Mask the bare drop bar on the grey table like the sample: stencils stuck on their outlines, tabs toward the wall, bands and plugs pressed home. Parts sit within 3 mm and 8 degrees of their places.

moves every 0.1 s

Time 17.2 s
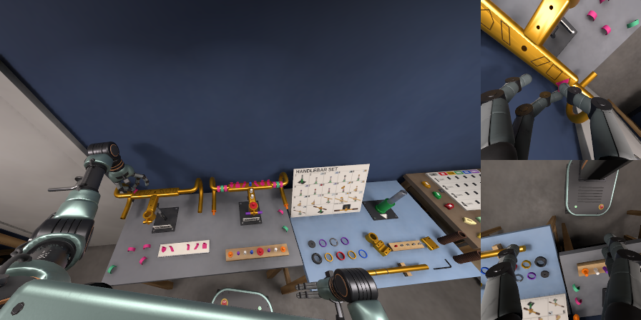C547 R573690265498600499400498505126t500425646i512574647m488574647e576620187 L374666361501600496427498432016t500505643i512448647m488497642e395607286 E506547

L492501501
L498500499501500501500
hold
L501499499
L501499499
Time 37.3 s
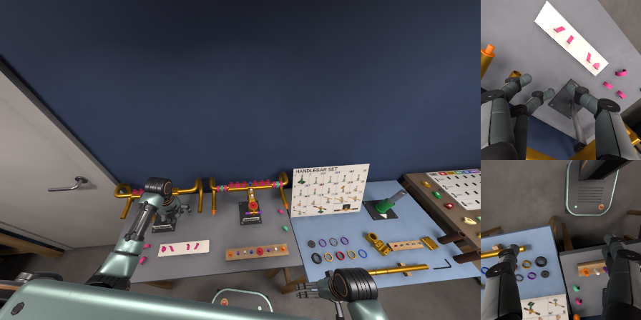C547 R572690266498600499400498505126t500425646i512574647m488574647e575621188 L429688331501600493425496434035t500518645i512448647m488483647e419632256 E506547

L538541468503499500500
L535539470503499500500
L530534473
L524527478502499501500
L517519485
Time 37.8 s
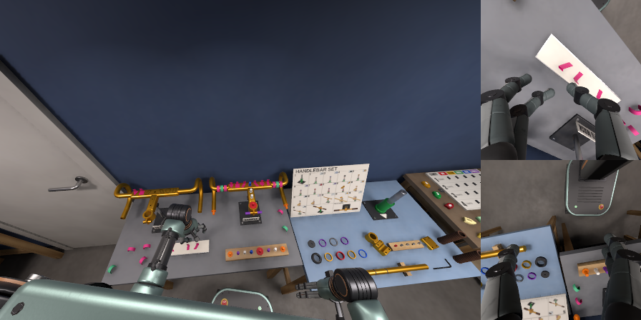C547 R572690266498600499400498505126t500425646i512574647m488574647e575621188 L446706317500600497426498432035t500518645i512448647m488483647e437636241 E506547

L510512490501500500500
L504504496
hold
hold
hold
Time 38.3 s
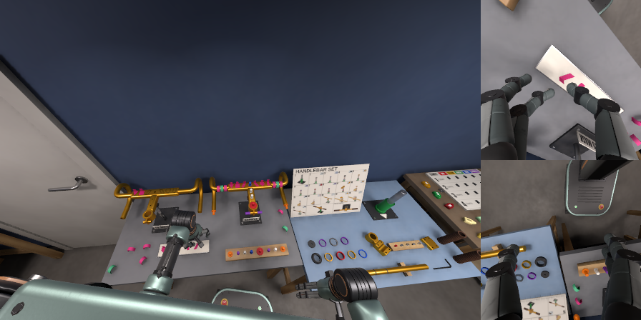C547 R572690266498600499400498505126t500425646i512574647m488574647e575621188 L449709314500600497426498432035t500518645i512448647m488483647e440636238 E506547

hold
hold
L499500500
hold
L499500500
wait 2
L500507499
L500514499
L500518499
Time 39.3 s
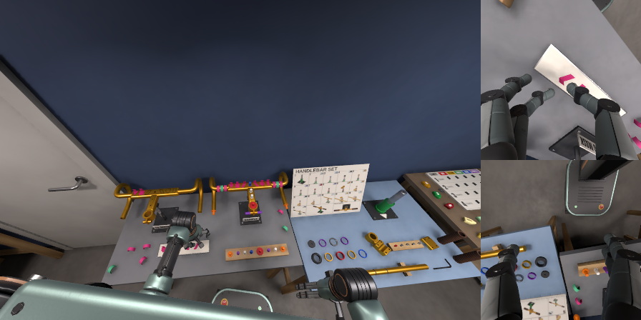C547 R572690266498600499400498505126t500425646i512574647m488574647e575621188 L449713315500600497426498432035t500518645i512448647m488483647e440636239 E506547

L499517500
L499514499
L500509499
hold
L500501500
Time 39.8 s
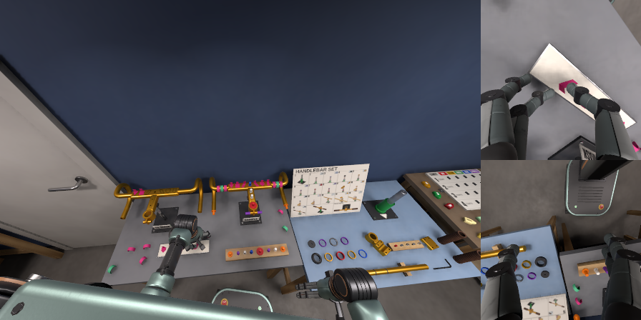C547 R572690266498600499400498505126t500425646i512574647m488574647e575621188 L449719314500600497426498432035t500518645i512448647m488483647e440636241 E506547

hold
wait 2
Lt500494500m500507498
hold
Lt500494499m500507497
Lt500493498m500506497
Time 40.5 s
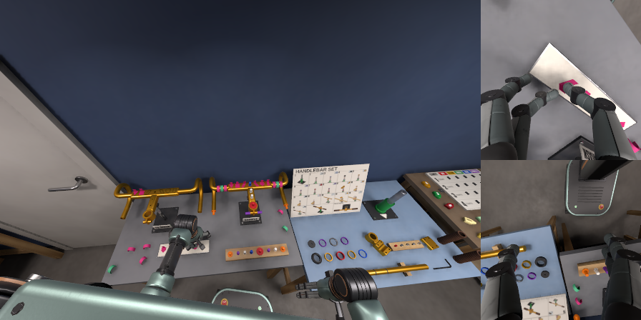C547 R572690266498600499400498505126t500425646i512574647m488574647e575621188 L449719315500600497426498432025t500511645i512448647m488490644e440636241 E506547

Lt500493498m500506498
Lt500494499
Lt500496499m500504499
Lt500497499m500505498
Lt500497499
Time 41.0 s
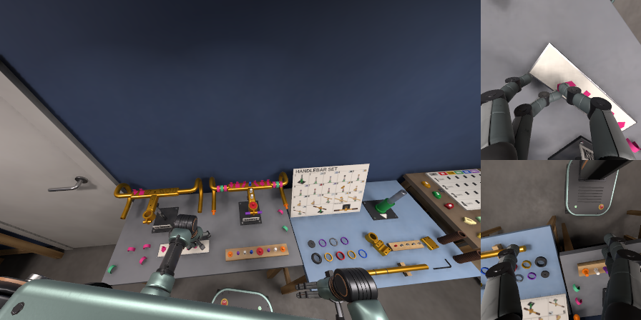C547 R572690266498600499400498505126t500425646i512574647m488574647e575621188 L449719315500600497426498432016t500505644i512448647m488495643e440636241 E506547

Lt500496499m500505498
Lm500505498
hold
L500498499m500506497
L500494500t500498499
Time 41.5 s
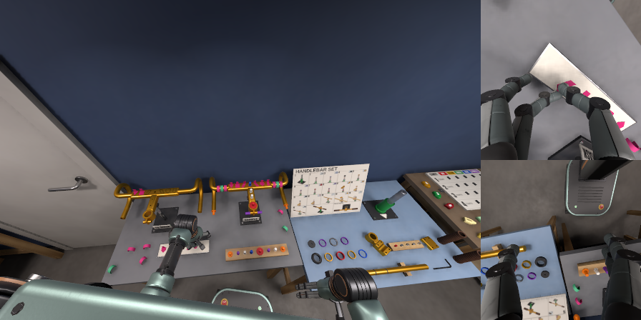C547 R572690266498600499400498505126t500425646i512574647m488574647e575621188 L449718314500600497426498432015t500504644i512448647m488496643e440636241 E506547

L498486501
L492469506
L485454513
L477449520499500501500
L472452525
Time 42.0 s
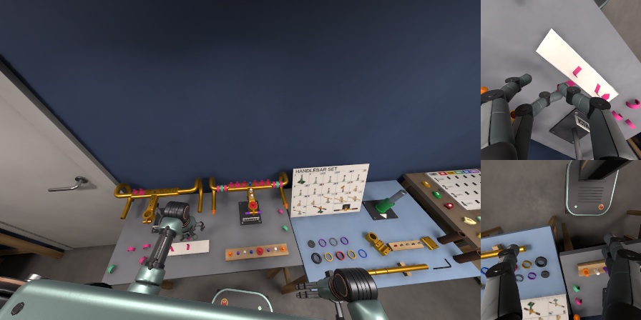C547 R572690266498600499400498505126t500425646i512574647m488574647e575621188 L442700321499600497426498432015t500505644i512448647m488496643e434636243 E506547

L469455528499500501500
L467456530499500501500
L466458530499500502500
L465459531
L463461531499500501500
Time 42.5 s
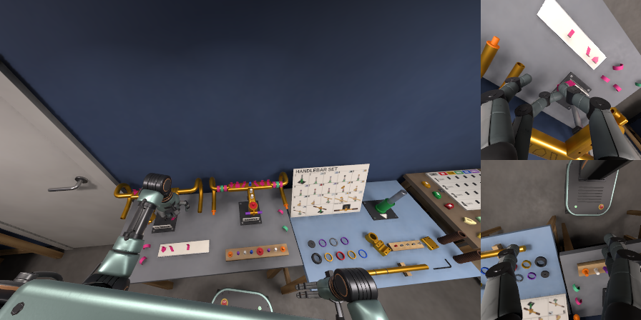C547 R572690266498600499400498505126t500425646i512574647m488574647e576621188 L425678336497600496426495432015t500505644i512448647m488496643e417631259 E506547

L462463532499500501500
L460467532
L458471534
L455481533501500500500
L454490532502500499500
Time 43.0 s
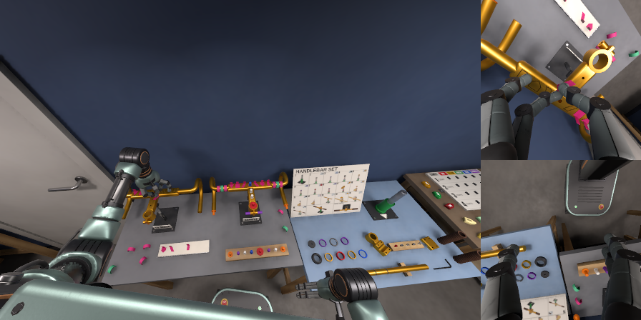C547 R573690265498600499400498505126t500425646i512574647m488574647e576620187 L403665354497600495426495432015t500505644i512448647m488496643e404619276 E506547

L459498527502500498500
L468503521502500498500
L478504514502499499500
L487503508
L495501503501500500500
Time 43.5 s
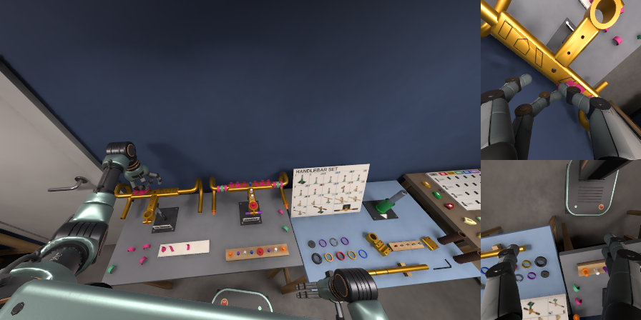C547 R573690265498600499400498505126t500425646i512574647m488574647e576620187 L390666363500600497427498432015t500505644i512448647m488496643e401612285 E506547

hold
hold
hold
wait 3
L501499498
hold
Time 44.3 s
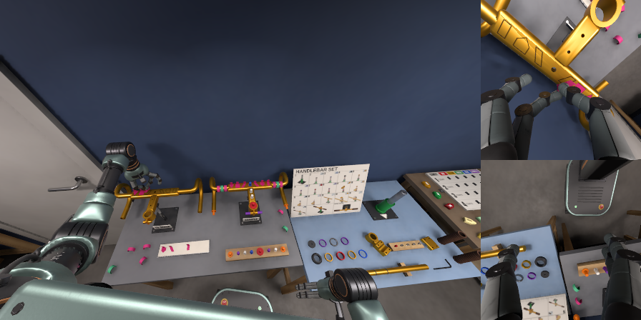C547 R573690265498600499400498505126t500425646i512574647m488574647e576620187 L390666363500600498427498432015t500505644i512448647m488496643e401612285 E506547

hold
hold
L500502498499501499500
L499506498498502499500
L500508498
L501507499
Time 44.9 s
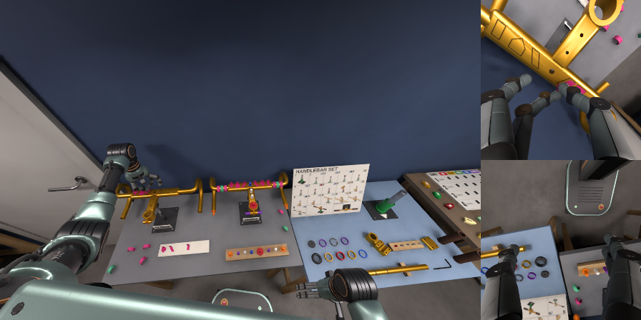C547 R573690265498600499400498505126t500425646i512574647m488574647e576620187 L390669362501600496426498433015t500505644i512448647m488496643e402612286 E506547

L501504499
L501502499
hold
L500500498
hold
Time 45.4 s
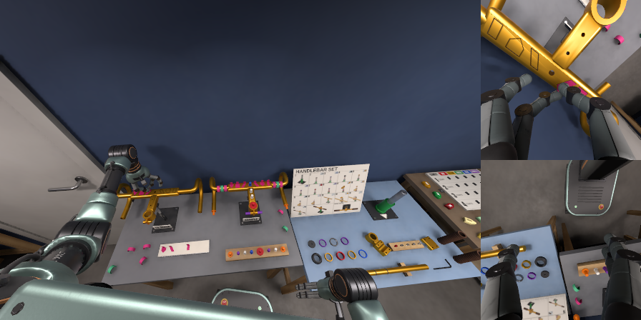C547 R573690265498600499400498505126t500425646i512574647m488574647e576620187 L390670362501600496426498433015t500505644i512448647m488496643e402613286 E506547

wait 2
Lt500507502m500496502
Lm500495502
Lt500508503m500494503
Lt500503501
Lt500500499m500500501
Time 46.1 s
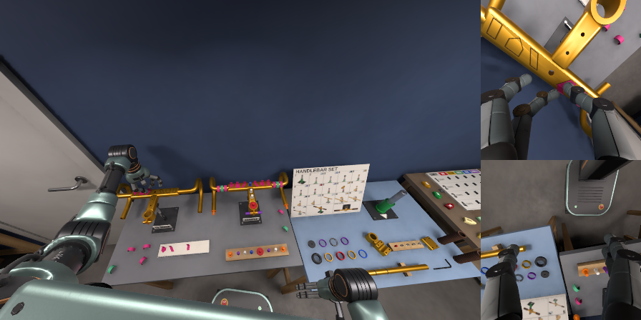C547 R573690265498600499400498505126t500425646i512574647m488574647e576620187 L390670362501600496426498433025t500512646i512448647m488491646e402613286 E506547

Lt500498499
Lm500502501
Lm500501501
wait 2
Lt500504500m500497500
hold
Lt500504500
Lt500504500m500497500
Lm500497500
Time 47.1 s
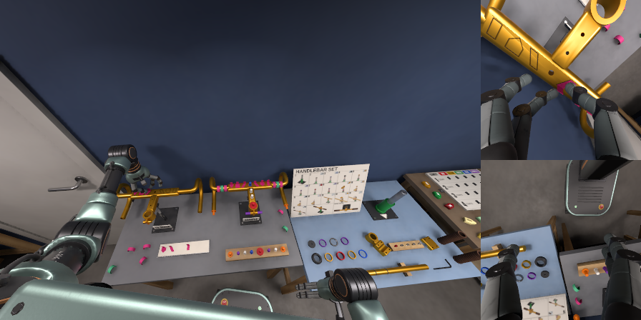C547 R573690265498600499400498505126t500425646i512574647m488574647e576620187 L390670362501600496426498433030t500516646i512448647m488489647e402613286 E506547

Lm500497500
Lm500496500
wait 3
L501499500
L502498501
L502499501
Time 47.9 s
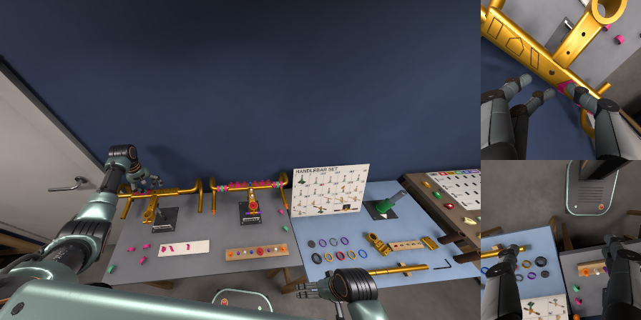C547 R573690265498600499400498505126t500425646i512574647m488574647e576620187 L390670363501600496426498433034t500517646i512448647m488484647e402613287 E506547

L502500501
L501501500
L501502500
L500505499
L500506499
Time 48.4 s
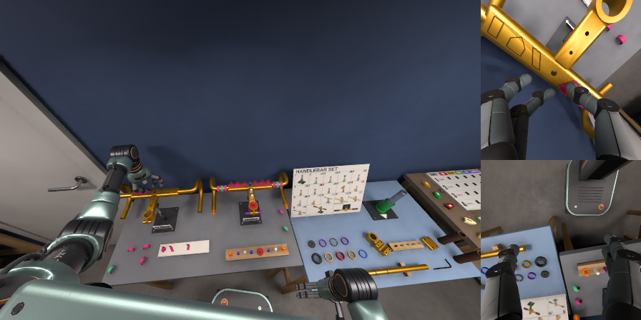C547 R572690265498600499400498505126t500425646i512574647m488574647e576620187 L390671363501600496426498433034t500517645i512448647m488484647e403613287 E506547

Lt500501500
Lt500502501
Lt500503502
Lt500504503
L501502499t500505503
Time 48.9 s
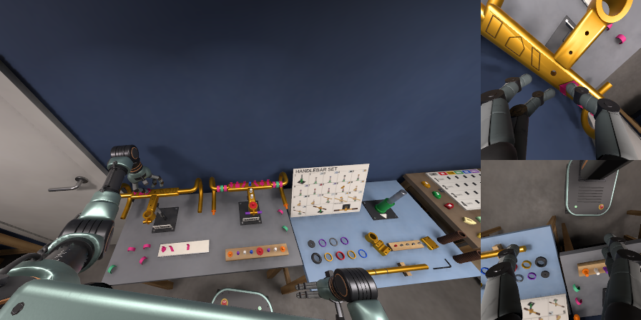C547 R572690266498600499400498505126t500425646i512574647m488574647e575621188 L390672364500600496426497433033t500517645i512448647m488484647e403613288 E506547

L500492498t500506503
L501481496
L511472486501498499500t500501500
L524473472502497498500t500497498
L535486459502496498500t500496498
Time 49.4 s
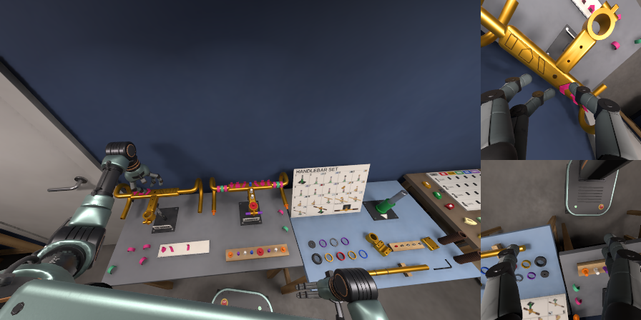C547 R573690265498600498400498505126t500425646i512574647m488574647e576620187 L395663358502600497427499432037t500521647i512448647m488484647e399613280 E506547

L541499453502496497500
L540513452501496496500
L537523453500497497500
L528534455500498498500
L520542458
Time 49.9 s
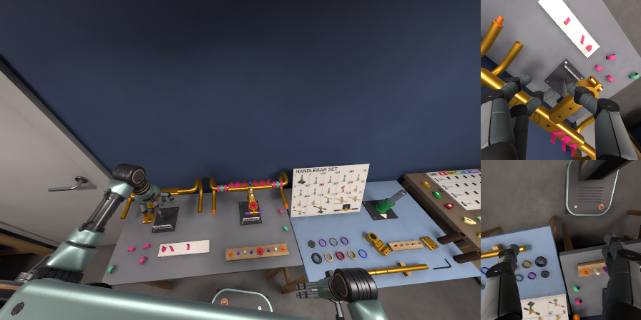C547 R573690266498600499400498505126t500425646i512574647m488574647e576621188 L413671335505600500431503428035t500518646i512448647m488484647e394619258 E506547

L512548461500501499500
L507551465500502500500
L503553468499503502500
L502553470499503503500
L501546475499503503500
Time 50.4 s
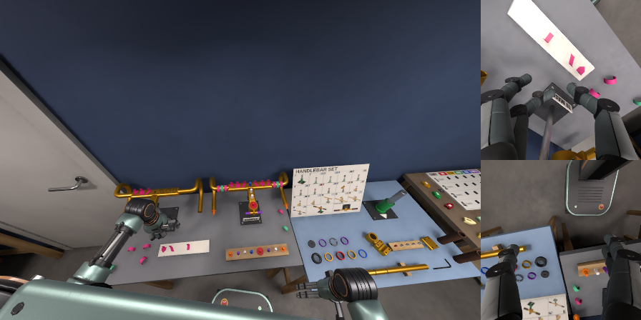C547 R573690266498600499400498505126t500425646i512574647m488574647e576621188 L416697318504600498429502430035t500518646i512448647m488484647e402625242 E506547

L500536481499503503500
L500525487
L500517491500501502500
L500508495
hold
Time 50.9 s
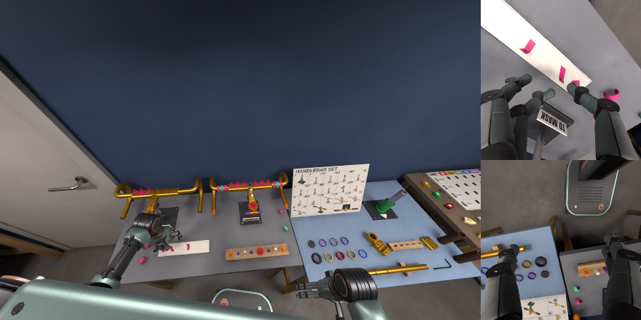C547 R572690266498600499400498505126t500425646i512574647m488574647e576621188 L416710311500600497427498432035t500518646i512448647m488484647e408628237 E506547

hold
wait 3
L499499501
hold
hold
hold
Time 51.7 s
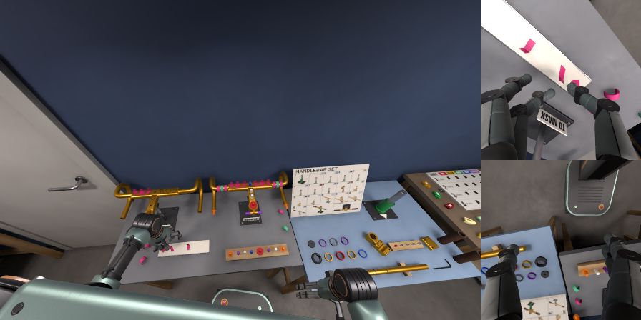C547 R572690266498600499400498505126t500425646i512574647m488574647e576621188 L416710312500600498427498432035t500518646i512448647m488484647e408628238 E506547

L500506500
L501513499
L501517499
L501517499
L500513500
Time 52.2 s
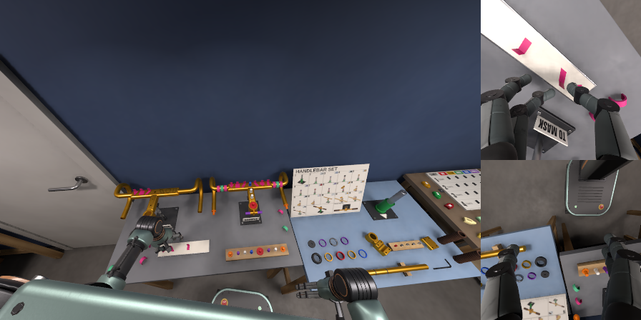C547 R572690266498600499400498505126t500425646i512574647m488574647e576621188 L416716312500600497427498432035t500518646i512448647m488484647e411630239 E506547

L500508500
L500504499
hold
hold
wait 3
Lt500493499m500507498
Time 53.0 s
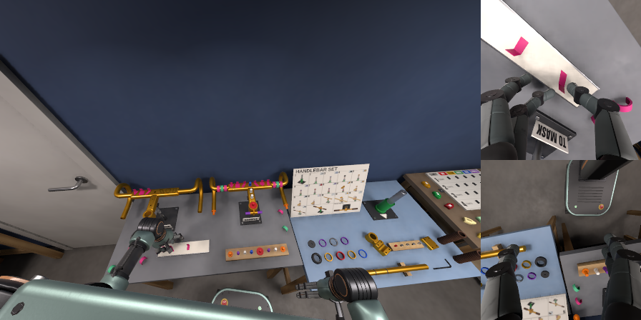C547 R572690266498600499400498505126t500425646i512574647m488574647e576621188 L416718312500600498427498432035t500518646i512448647m488484647e412630240 E506547

hold
Lt500493499m500507498
Lt500493498m500506497
Lt500493498m500506498
Lt500493498m500505498
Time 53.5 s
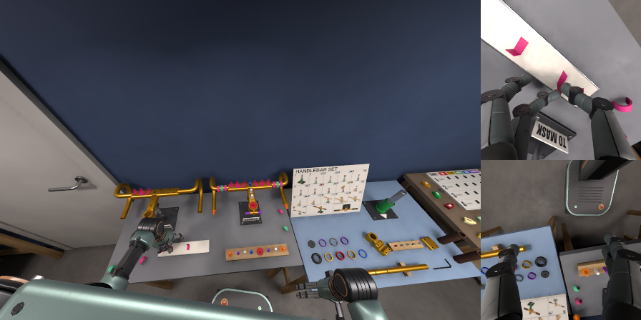C547 R572690266498600499400498505126t500425646i512574647m488574647e576621188 L416718312500600498427498432019t500507644i512448647m488494643e412630240 E506547

Lm500504499
Lm500505498
hold
hold
L500493500m500505498
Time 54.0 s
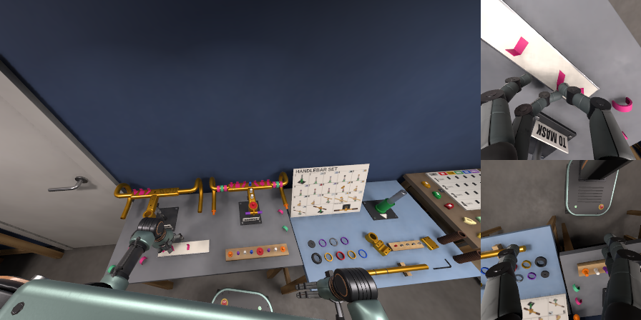C547 R572690266498600499400498505126t500425646i512574647m488574647e576621188 L416718312500600498427498432016t500505644i512448647m488496643e412630240 E506547

L500484501
L501465509m500505498
L502448518499499501500
L502439529499499502500
L501441534498499502500
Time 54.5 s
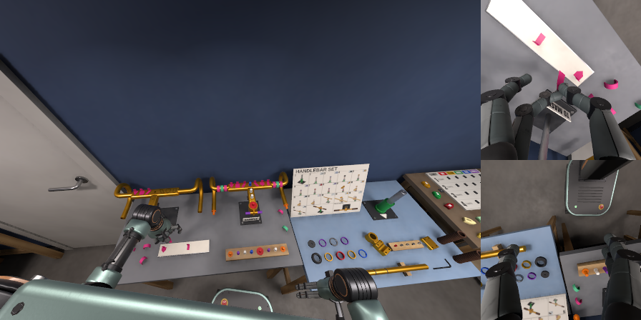C547 R573690266498600499400498505126t500425646i512574647m488574647e576621188 L416700318499600497427497432016t500505644i512448647m488496643e407628243 E506547

L499443539
L497447542
L491450545499501499500
L486454546499501498500
L481461550500501498500
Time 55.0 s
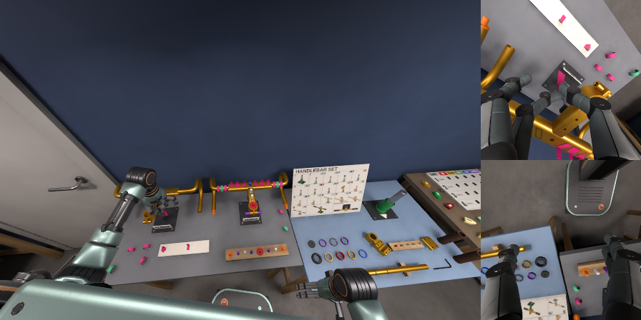C547 R572690265498600499400498505126t500425646i512574647m488574647e576621188 L413673340499600495427496432015t500505644i512448647m488497643e403624265 E506547

L479470552
L480484548501500499500
L484495539502500500500
L489502526
L493502515
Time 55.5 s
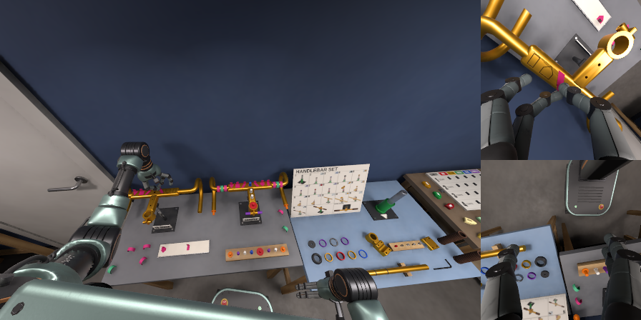C547 R572690265498600498400498505126t500425646i512574647m488574647e576620187 L404666362501600496427498432015t500505644i512448647m488497643e408617285 E506547

L497501506
hold
L500499499501500500500
hold
hold
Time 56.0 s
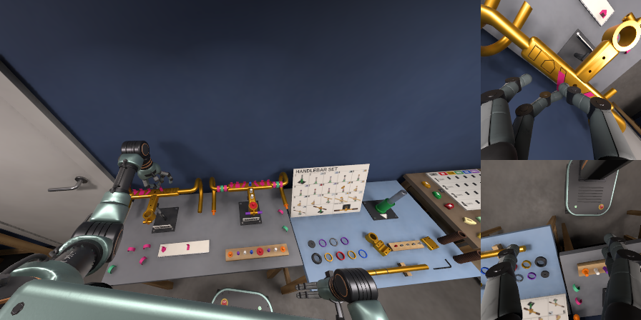C547 R573690265498600499400498505126t500425646i512574647m488574647e576620187 L403666364501600497427499432015t500505644i512448647m488497643e408616287 E506547

hold
hold
L501499498
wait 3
L499503498499501500500
L498507497499503500500
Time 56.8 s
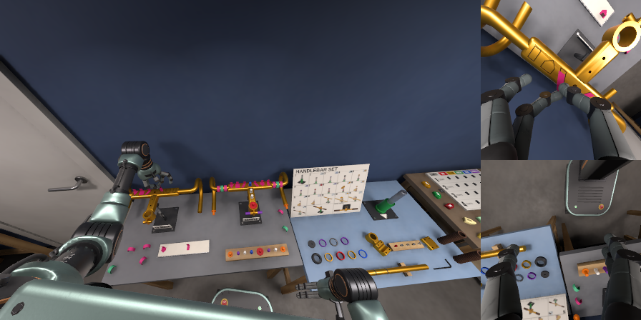C547 R572690265498600499400498505126t500425646i512574647m488574647e576620187 L403667364501600497426498432015t500505644i512448647m488497643e408616287 E506547

L499508497
L500506498
L500503499
L500502499
L500501499500500500500
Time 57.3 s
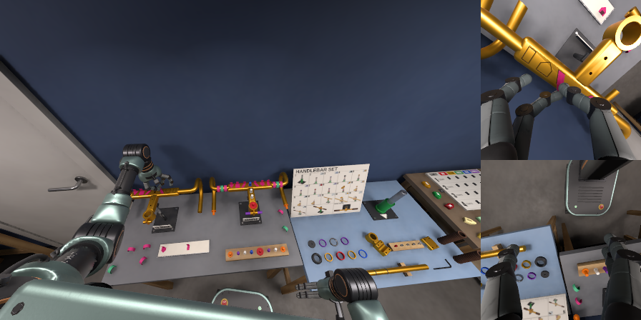C547 R572690265498600499400498505126t500425646i512574647m488574647e576620187 L403670364501600496425498434015t500505644i512448647m488497643e409617287 E506547

hold
hold
Lt500508503m500495503
Lt500509504m500494503
Lt500509504m500494503
Lt500504501m500495502
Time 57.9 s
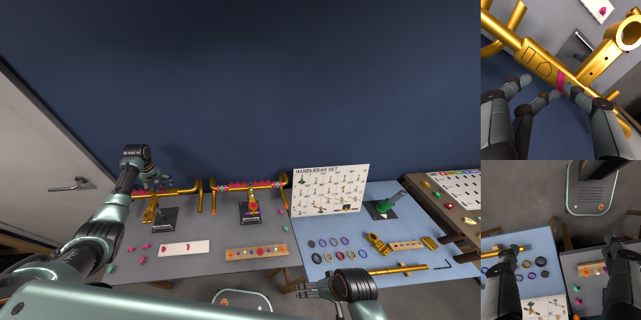C547 R573690265498600499400498505126t500425646i512574647m488574647e576620187 L403670363501600496425498434026t500513647i512448647m488492645e409617287 E506547

Lt500499499m500499502
Lm500500501
Lt500497498m500502500
Lt500498499
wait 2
Lt500504500m500497500
hold
Lt500504500
